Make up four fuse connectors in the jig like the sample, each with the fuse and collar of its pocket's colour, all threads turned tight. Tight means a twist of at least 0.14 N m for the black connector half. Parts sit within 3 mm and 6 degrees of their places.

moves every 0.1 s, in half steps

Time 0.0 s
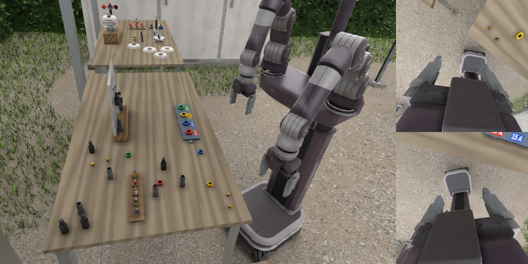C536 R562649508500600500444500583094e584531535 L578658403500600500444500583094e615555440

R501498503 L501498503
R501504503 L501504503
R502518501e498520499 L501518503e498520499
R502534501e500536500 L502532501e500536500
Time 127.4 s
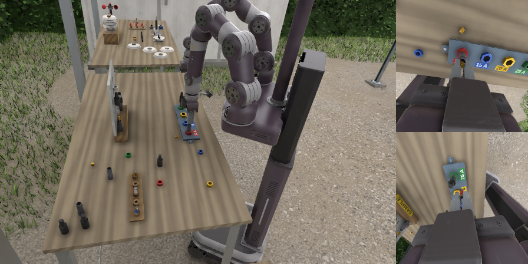C536 R502659578500600500597500524008e545548566 L508681520500600500480500598010e519555506

hold
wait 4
L501504498
L502510501
L502514501
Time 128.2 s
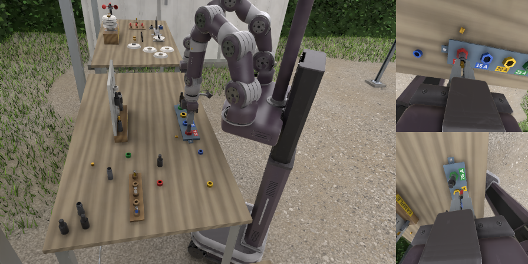C536 R502659578500600500597500524008e544548566 L507682520500600500480500598010e519556507

L500516500
L501510498
hold
hold
hold
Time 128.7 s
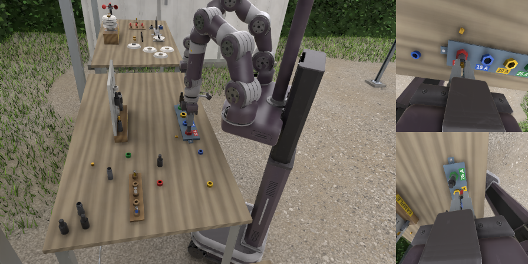C536 R502659578500600500597500524008e544548566 L507684520500600500480500598010e518558508

hold
hold
L501500498500500500516
hold
hold
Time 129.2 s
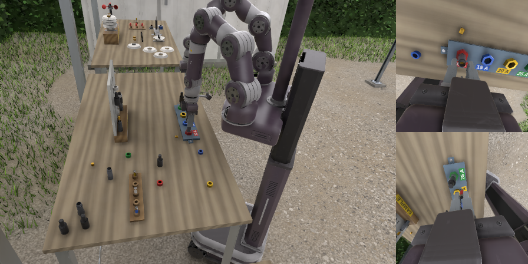C536 R502659578500600500597500524008e544548566 L507684520500600500480500598026e517558508

hold
L503498499
hold
hold
hold
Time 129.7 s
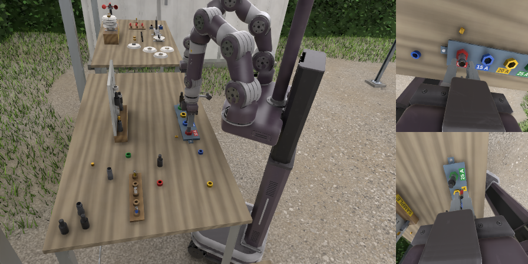C536 R502659578500600500597500524008e544548566 L508684520500600500480500598026e518558508

R503502483500494500500 L493482492
R503504463500490500500 L485468482500500500516
R505508439500490500500 L466468462
R508510422500490500500 L447474444
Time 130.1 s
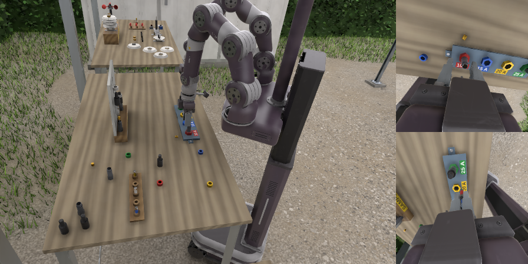C536 R503661569500600500595500530008e544548563 L502679515500600501480499598042e517554503

R508514410500490500500 L431484428
R506516402500490500500 L424494419
R508516398498490499500 L421500417497500501500
R511516398497490501500 L419500416
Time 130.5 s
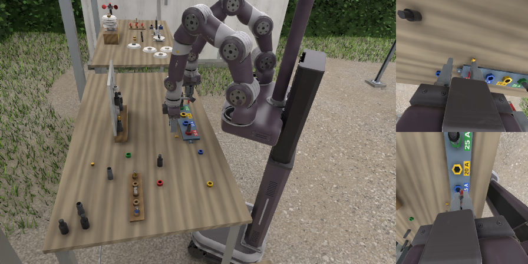C536 R504664548500600501593500537008e543549552 L486678498501600501480499598042e507554490

R511518398497490501500 L420502415
R511518400498490499500 L422502416
R508518410498490499500 L421502417
R507518421497490501500 L421502417
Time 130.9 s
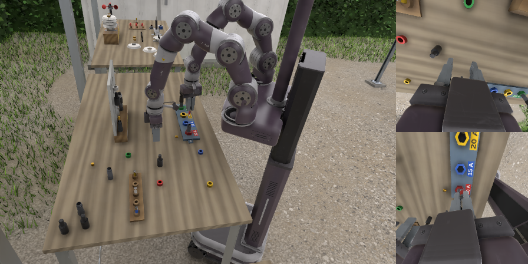C536 R506669528500600501590499544008e541552540 L469678481501600501481499598042e498557477

R506518441497490501500 L420502419
R504516461497490501500 L422502418
R503510479499490502500 L422500418
R503508490500492500500 L420500419
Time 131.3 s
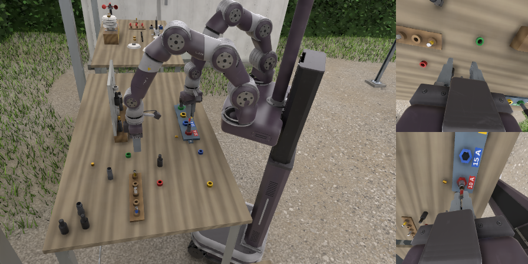C536 R506672520500600500586500551008e540555534 L451679463501600501480499598042e491562466

R504504498500494500500 L420502419
L423504421
L431506428
L440506435
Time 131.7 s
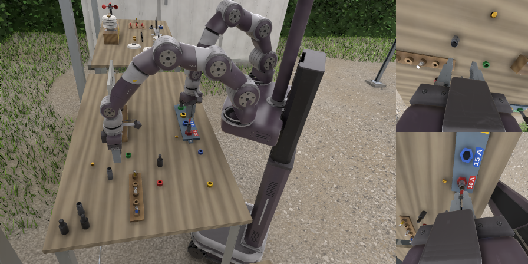C536 R506672520500600500585500552008e540555533 L435680447501600501480499598042e484572456

L455508451
L468508468
L480508482
L492506491
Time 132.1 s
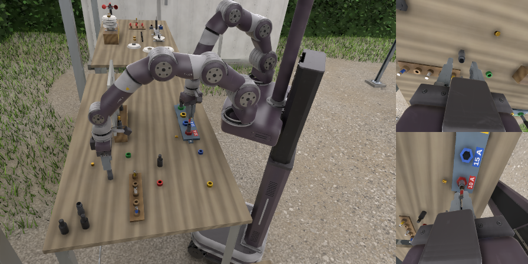C536 R506672520500600500585500552008e540555533 L429682441501600501481500598042e481579452

L499504497
hold
hold
L502498501
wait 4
L503496502
R503500502
